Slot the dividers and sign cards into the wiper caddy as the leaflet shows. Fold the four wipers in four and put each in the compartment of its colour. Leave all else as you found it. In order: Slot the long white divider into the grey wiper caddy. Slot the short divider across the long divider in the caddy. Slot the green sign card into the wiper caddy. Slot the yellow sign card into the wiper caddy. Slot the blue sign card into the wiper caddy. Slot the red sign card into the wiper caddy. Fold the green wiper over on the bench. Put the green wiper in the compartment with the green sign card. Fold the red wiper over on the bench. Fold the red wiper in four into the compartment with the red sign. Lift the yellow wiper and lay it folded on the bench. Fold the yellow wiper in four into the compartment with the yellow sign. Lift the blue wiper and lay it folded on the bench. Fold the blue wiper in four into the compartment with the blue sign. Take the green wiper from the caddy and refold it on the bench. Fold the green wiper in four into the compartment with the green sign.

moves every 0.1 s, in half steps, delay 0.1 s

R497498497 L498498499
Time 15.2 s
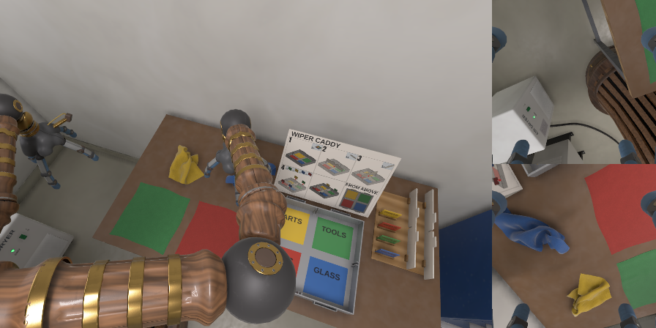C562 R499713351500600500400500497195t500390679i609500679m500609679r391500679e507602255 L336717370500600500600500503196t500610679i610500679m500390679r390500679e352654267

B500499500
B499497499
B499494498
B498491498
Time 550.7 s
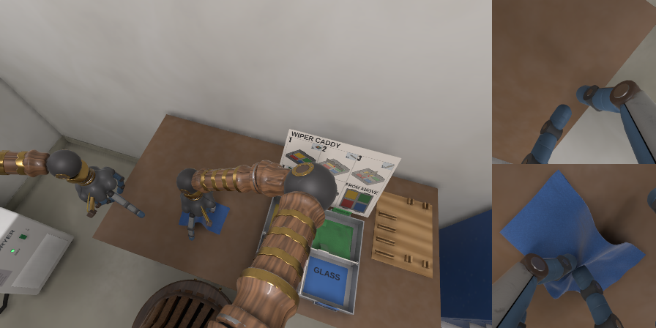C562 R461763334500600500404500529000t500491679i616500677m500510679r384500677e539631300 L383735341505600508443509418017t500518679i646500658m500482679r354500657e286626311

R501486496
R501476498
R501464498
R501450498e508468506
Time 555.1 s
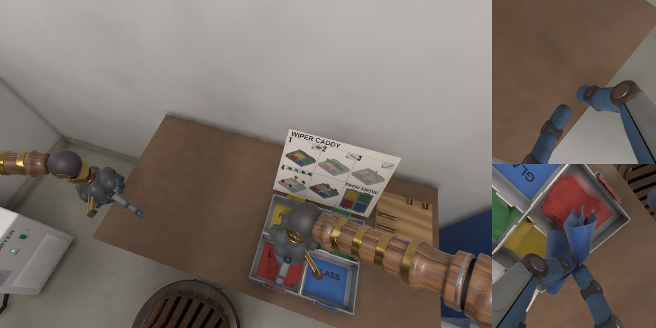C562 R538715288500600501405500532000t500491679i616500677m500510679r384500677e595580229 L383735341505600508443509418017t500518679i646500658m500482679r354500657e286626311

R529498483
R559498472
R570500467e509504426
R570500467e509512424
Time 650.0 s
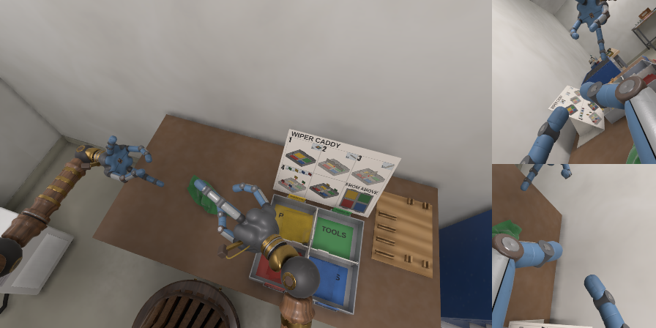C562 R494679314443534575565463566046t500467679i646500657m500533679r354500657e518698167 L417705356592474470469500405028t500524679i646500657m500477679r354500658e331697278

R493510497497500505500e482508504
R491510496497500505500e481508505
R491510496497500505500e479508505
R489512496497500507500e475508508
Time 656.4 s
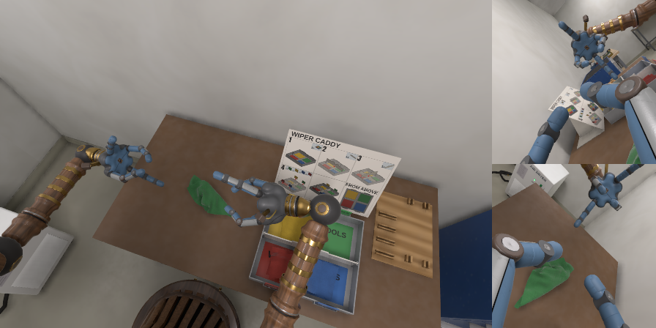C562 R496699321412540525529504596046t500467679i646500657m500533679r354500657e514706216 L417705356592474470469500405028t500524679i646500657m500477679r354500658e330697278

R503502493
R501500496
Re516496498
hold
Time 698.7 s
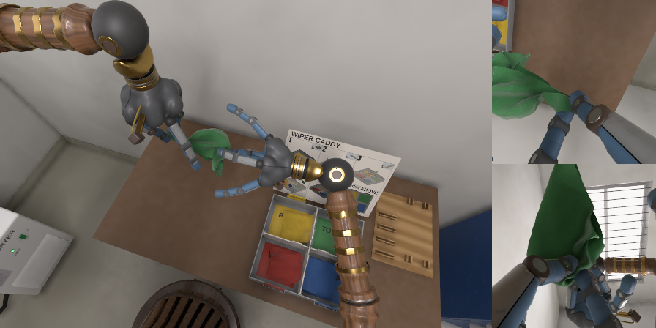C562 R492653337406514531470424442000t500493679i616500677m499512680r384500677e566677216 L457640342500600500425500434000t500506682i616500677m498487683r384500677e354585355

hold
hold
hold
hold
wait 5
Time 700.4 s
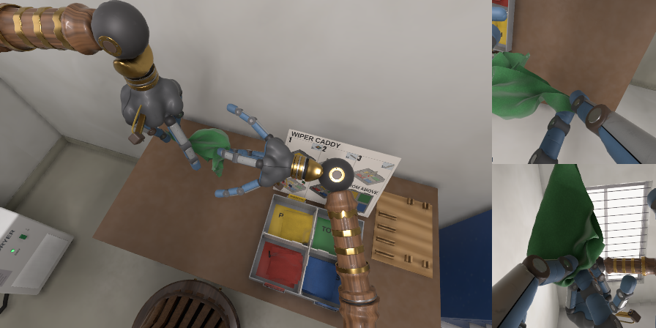C562 R492653337406514531470424442000t500493679i616500677m499512680r384500677e566677216 L457640342500600500425500434000t500506682i616500677m498487683r384500677e354585355

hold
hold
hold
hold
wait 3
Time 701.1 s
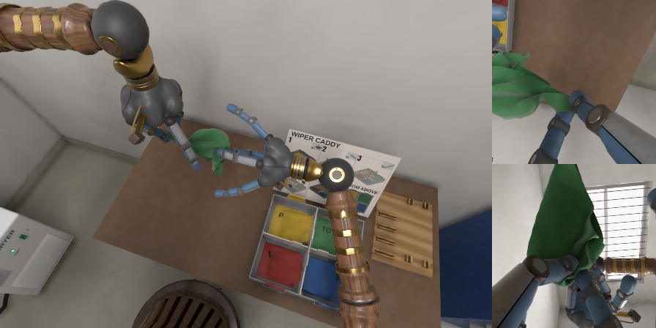C562 R492653337406514531470424442000t500493679i616500677m499512680r384500677e566677216 L457640342500600500425500434000t500506682i616500677m498487683r384500677e354585355

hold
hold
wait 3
Rt500527480i501500499m501458466r499500499 Lt500488494m502520490
Rt500512489i512500494m501475480r488500494 Lm502518491
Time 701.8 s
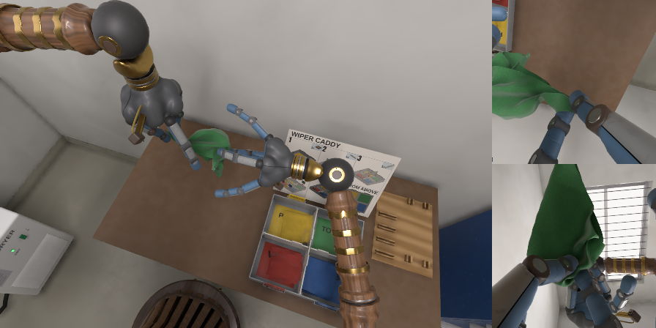C562 R492653337406514531470424442000t500493679i616500677m499512680r384500677e566677216 L457640342500600500425500434000t500506682i616500677m498487683r384500677e354585355

Rt500490498i524500485m501501494r476500485 Lt500489494
Rt500482500i522500486m501514499r478500486 Lt500489495i501500499m502517492r499500499
Rt500479502i516500489m501518501r484500489 Li503500499m502516492r497500498
Rt500486502i510500492r490500492 Lt500489495i505500498r495500498
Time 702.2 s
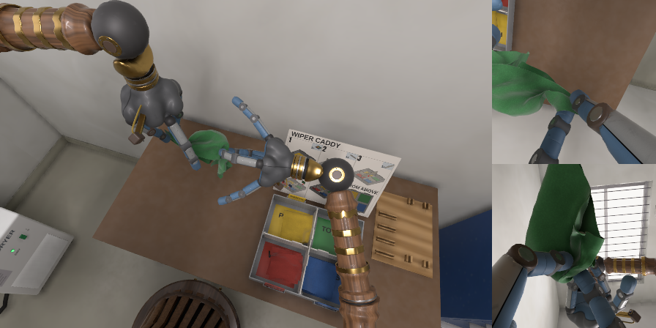C562 R492653337406514531470424442025t500477678i640500662m500521677r360500663e566677216 L457640342500600500425500434000t500507682i617500676m498488684r383500676e354585355

Rt500496501i506500495m500506501r494500495 Li505500498m502516493r495500498
Lt500490495i504500498r496500498
Rt500502500 Li503500498r497500498
Rt500501500 Li503500498r497500498
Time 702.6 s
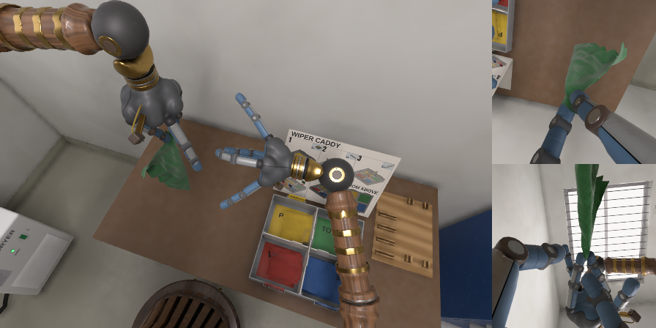C562 R492653337406514531470424442035t500473679i646500658m500528678r354500658e566677216 L457640342500600500425500434000t500507683i622500674m498488684r378500674e354585355

hold
Li502500499r498500499
R499498496 Li502500499m502515493
R505498495497500503500
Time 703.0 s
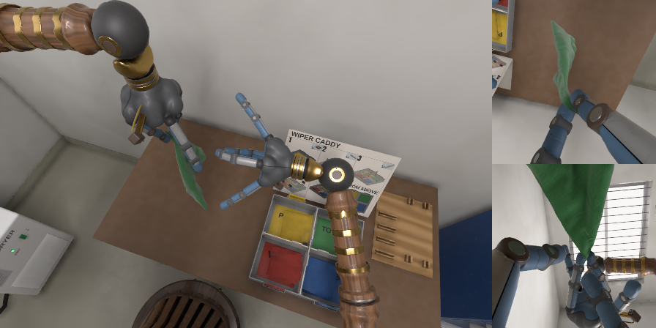C562 R492653337406514531470424442035t500473679i646500658m500527678r354500658e566677216 L457640342500600500425500434000t500507683i624500673m498488684r376500672e354585355

R515500492491502506500 Lr499500500
R526502488484502510500
R537504483478502511500e509492486
R547506481475502514500e512490481
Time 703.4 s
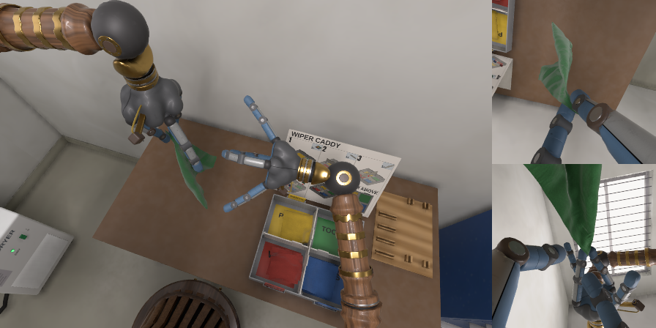C562 R499654335406511531475416452035t500473679i646500658m500527678r354500658e566677213 L457640342500600500425500434000t500507683i625500672m498488684r374500672e354585355

R547510481471502517500e508494482
R539520481471502515500e504496483
R527524483470502513500e505496485
R512518489470500513500e509492494
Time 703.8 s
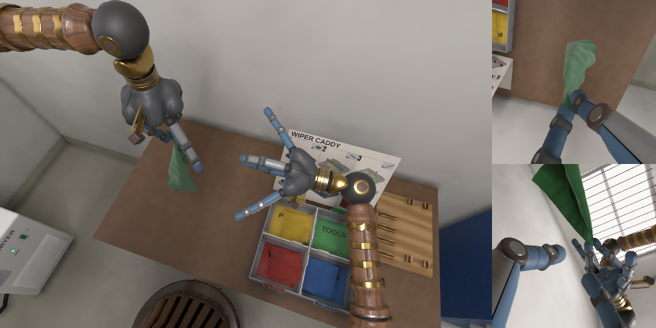C562 R508657332405507531484406471035t500473679i646500658m500527678r354500658e567676208 L457640342500600500425500434000t500507682i625500672m498488684r374500672e354585355

R504514493468500512500 Lr500500499
R503514495468500512500
R503514495470500511500
R501518494470500511500e512488497
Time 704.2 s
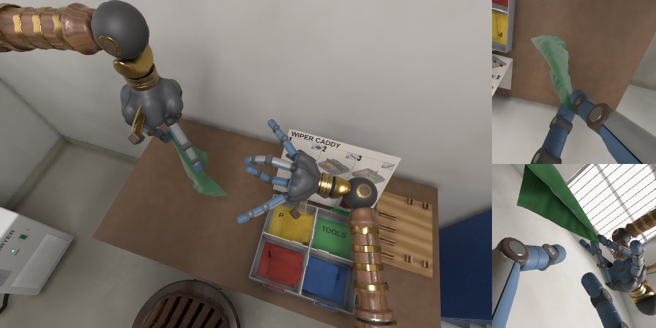C562 R510662330405505530494400498035t500473679i646500658m500527678r354500658e569675206 L457640342500600500425500434000t500507682i625500672m498488684r375500672e354585355

R500522492468502512500 Lr499500500
R500522492467502510500
R501522494469500509500
R499524494470500511500e509488502
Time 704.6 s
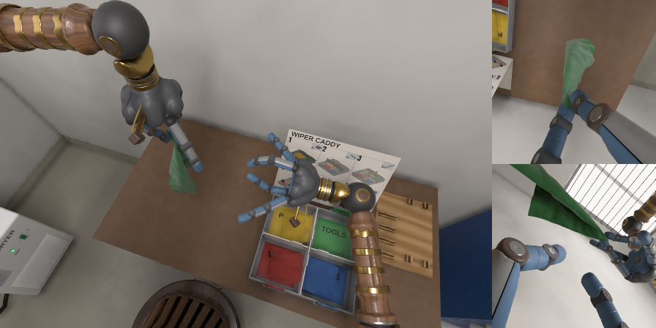C562 R510666329405505530502402521035t500473679i646500658m500527678r354500658e570673204 L457640342500600500425500434000t500507682i625500672m498488684r373500671e354585355

R499524494468500512500
R501524494468500512500
R501522494468502512500
R500522492470502511500e510490500
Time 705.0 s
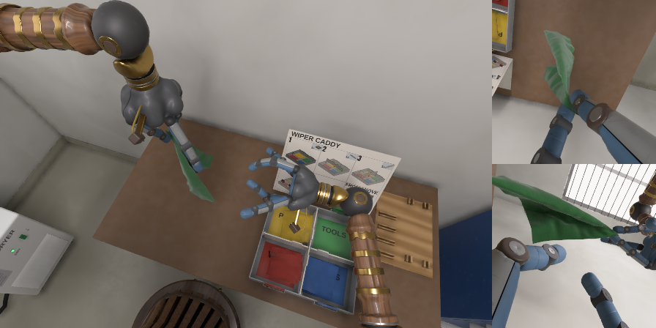C562 R511672328405503530512413547035t500473679i646500658m500527678r354500658e571671202 L457640342500600500425500434000t500507682i625500672m498488684r373500672e354585355

R498522492469500509500
R501522494467500510500
R501524494468500512500
R501524494470502511500e507492503
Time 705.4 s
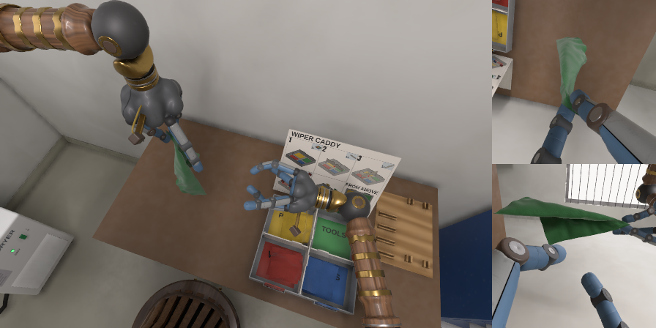C562 R512677327404502530518426565035t500473679i646500658m500527678r354500658e573669202 L457640342500600500425500434000t500507682i625500672m498488684r373500672e354585355

R498524492470502511500e509488502
R500522492468500512500
R501524494468500512500
R501524494470502511500e493512504
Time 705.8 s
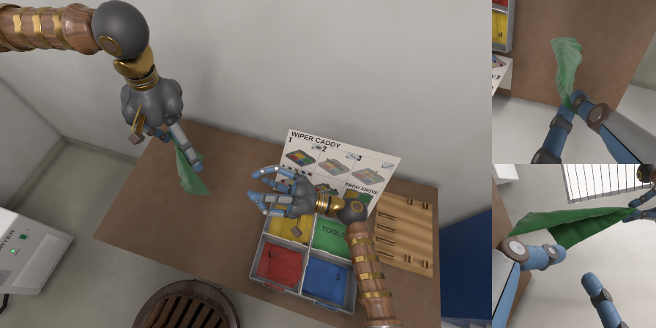C562 R513684326405501530525450583035t500473679i646500658m500527678r354500658e575667201 L457640342500600500425500434000t500507682i625500672m498488684r373500672e354585355

R498524492469502509500e486518501
R498522492468500512500
R501522494468500512500
R501522494470500511500e493510506
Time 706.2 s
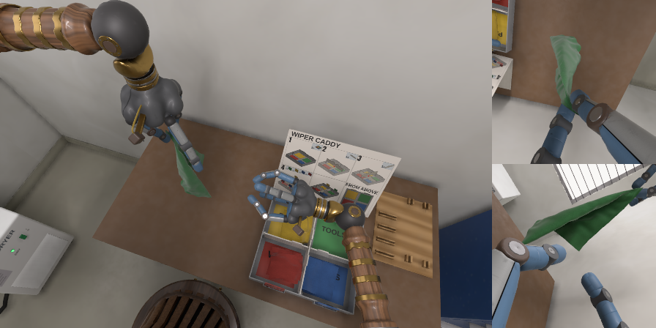C562 R513689324405500531530474592035t500473679i646500658m500527678r354500658e573669200 L457640342500600500425500434000t500507682i625500672m498488684r373500672e354585355

R501522494471500509500e486518503
R499520494473502508500e493508504
R497516495477500507500
R497510495485500506500
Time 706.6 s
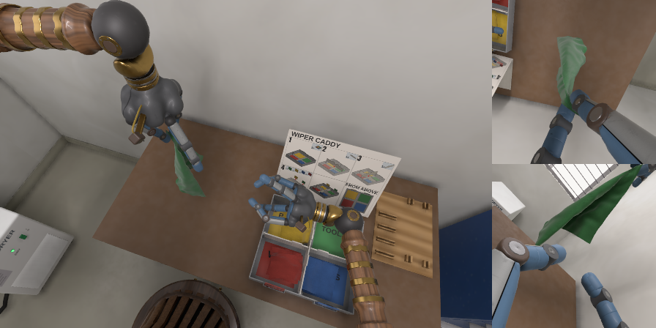C562 R514694324405500531531494595035t500473679i646500658m500527678r354500658e571671200 L457640342500600500425500434000t500507682i625500672m498488684r373500672e354585355

R498504499492500502500
R498500499498500500500
hold
hold
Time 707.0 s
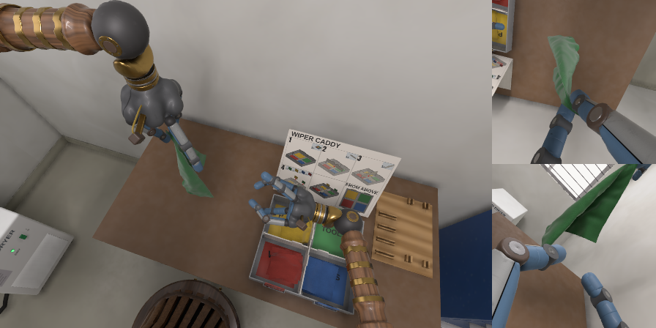C562 R514695323405499531531500595035t500473679i646500658m500527678r354500658e571671200 L457640342500600500425500434000t500507682i625500672m498488684r373500672e354585355

hold
hold
hold
R496498501
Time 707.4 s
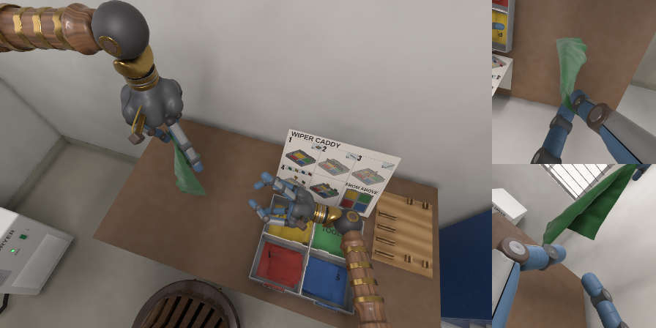C562 R514695323405499531531500595035t500473679i646500658m500527678r354500658e571671200 L457640342500600500425500434000t500507682i625500672m498488684r373500672e354585355

hold
hold
hold
R497498497
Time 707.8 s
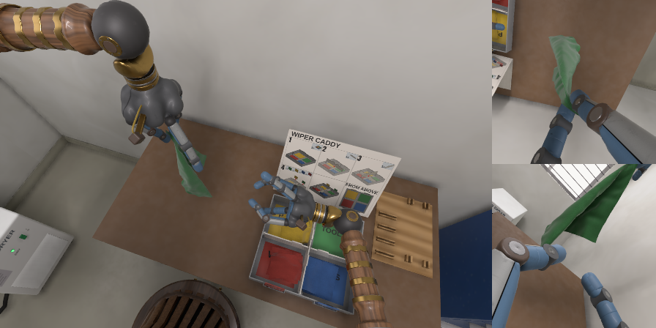C562 R514695324405499531531500595035t500473679i646500658m500527678r354500658e571671200 L457640342500600500425500434000t500507682i625500672m498488684r373500672e354585355

hold
hold
hold
hold
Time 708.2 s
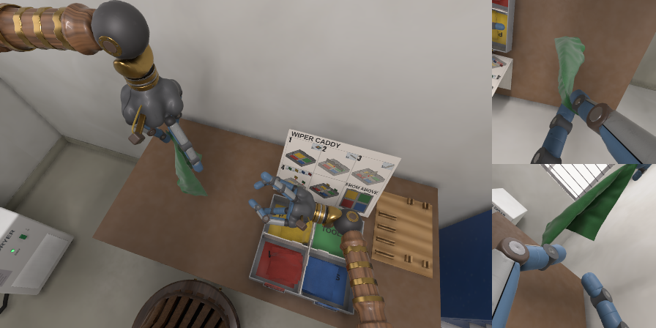C562 R514695323405499531531500595035t500473679i646500658m500527678r354500658e571671200 L457640342500600500425500434000t500507682i625500672m498488684r373500672e354585355

hold
hold
hold
hold
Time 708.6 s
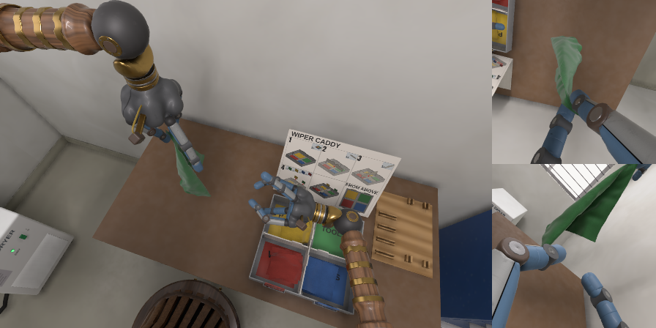C562 R514695324405499531531500595035t500473679i646500658m500527678r354500658e571671200 L457640342500600500425500434000t500507682i625500672m498488684r373500672e354585355

hold
hold
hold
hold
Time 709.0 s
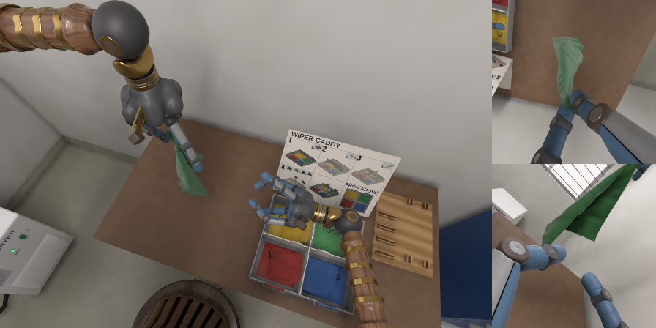C562 R514695323405499531531500595035t500473679i646500658m500527678r354500658e571671200 L457640342500600500425500434000t500507682i625500672m498488684r373500672e354585355

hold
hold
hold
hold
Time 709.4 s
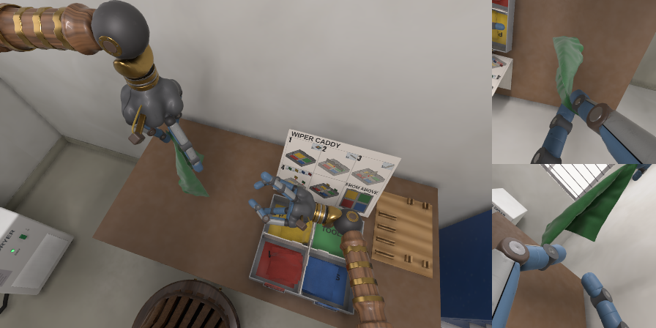C562 R514695323405499531531500595035t500473679i646500658m500527678r354500658e571671200 L457640342500600500425500434000t500507682i625500672m498488684r373500672e354585355

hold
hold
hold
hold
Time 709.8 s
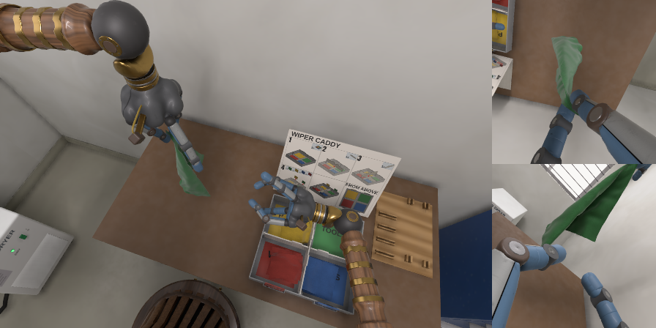C562 R514695323405499531531500595035t500473679i646500658m500527678r354500658e571671200 L457640342500600500425500434000t500507682i625500672m498488684r373500672e354585355

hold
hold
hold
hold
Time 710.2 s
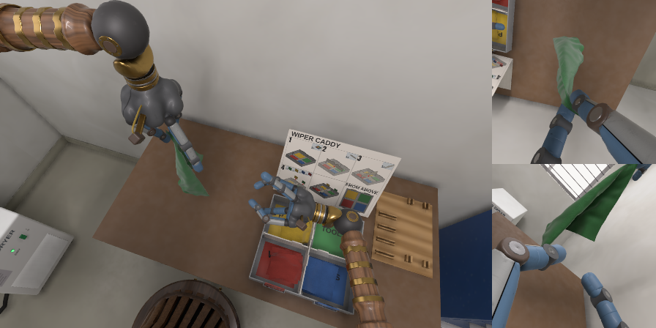C562 R514695323405499531531500595035t500473679i646500658m500527678r354500658e571671200 L457640342500600500425500434000t500507682i625500672m498488684r373500672e354585355

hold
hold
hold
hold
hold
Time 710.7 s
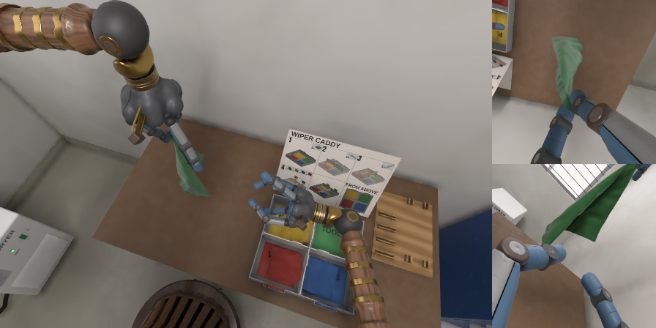C562 R514695323405499531531500595035t500473679i646500658m500527678r354500658e571671200 L457640342500600500425500434000t500507682i625500672m498488684r373500672e354585355

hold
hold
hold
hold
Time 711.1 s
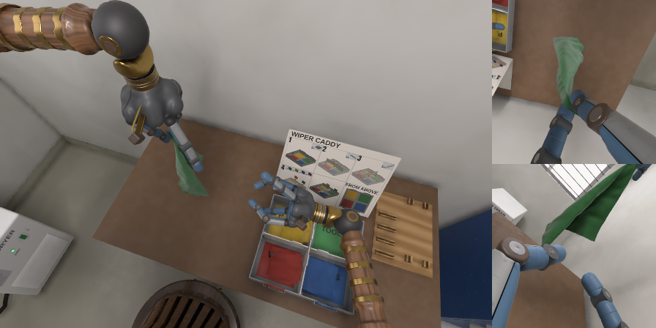C562 R514695323405499531531500595035t500473679i646500658m500527678r354500658e571671200 L457640342500600500425500434000t500507682i625500672m498488684r373500672e354585355

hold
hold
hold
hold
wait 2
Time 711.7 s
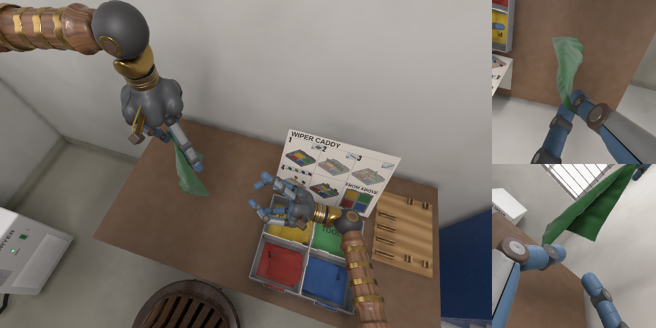C562 R514695323405499531531500595035t500473679i646500658m500527678r354500658e571671200 L457640342500600500425500434000t500507682i625500672m498488684r373500672e354585355

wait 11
R496498499t500503500m500496500 L498500499500504500500
R494498499t500502499i499500501m500497499r501500501 L498500499500508500500
R491498498500500498500t500501500i500500499m500499500r499500500 L495498497500514500500
R489496498t500501500i499500500m500499500 L495498497500520500500
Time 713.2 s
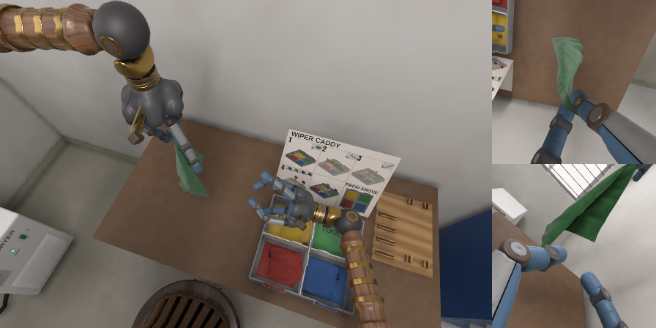C562 R513695324405499531531500595030t500475678i645500658m500525678r354500658e571671200 L457640342500600500422500437000t500507682i625500672m498488684r373500672e355586355

R487496499500500498500t500504499i496500504m500495498r503500503 L498498499500524500500
R485496499500500498500t500499500i501500499m500501500r501500500 L498498499500528500500
R483494498499500496500t500502499i498500502m500497499r501500501 L495498497500530500500
R481494498499500496500t500499501i501500499m500501502r498500498 L495500497500530500500e500500500
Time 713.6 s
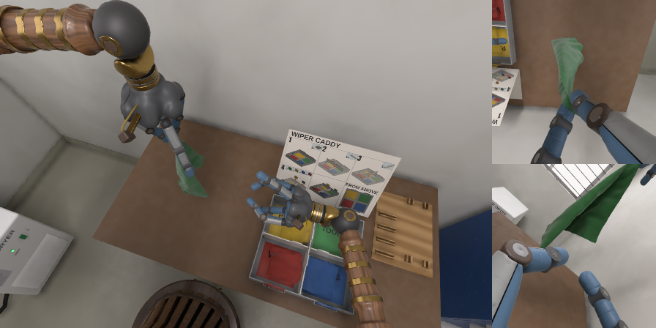C562 R511694324405501531531500595028t500476678i644500659m500523677r357500660e572671199 L457640342500600500411500454000t500507682i625500672m498488684r373500672e355588356

R479494499499500496500t500501500i503500497m500499500 L496500499500530500500e500482498
R475494498497500495500t500503499i501500499m500497498r501500501 L498498499500530500500e499468496
R473494498497500495500t500500501i505500496m500501501r496500496 L498498499500530500500
R473492500499500494500t500499501i505500496r496500496e510490506 L495498497500530498500e500500500
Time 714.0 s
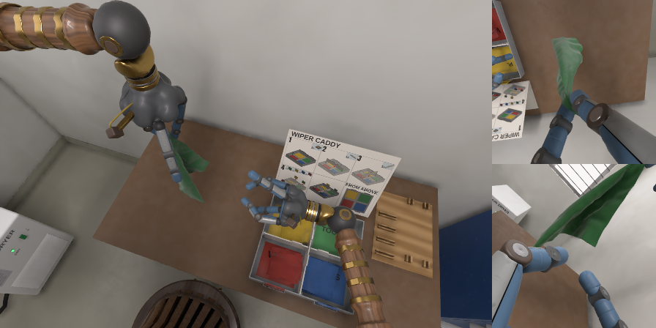C562 R506694324405505531531500595024t500478678i640500663m500521677r358500661e573669199 L457640342500600500403500476000t500507682i625500672m498488684r373500672e355583355

R473492500499502494500i505500496m500502502e512488506 L496498499500530498500
R471492499499500494500i503500497r495500496 L496498499500530500500
R471492499499500494500r497500497 L497498497500530500500
R471492501499500494500i502500498r497500497 L498498499500530500500
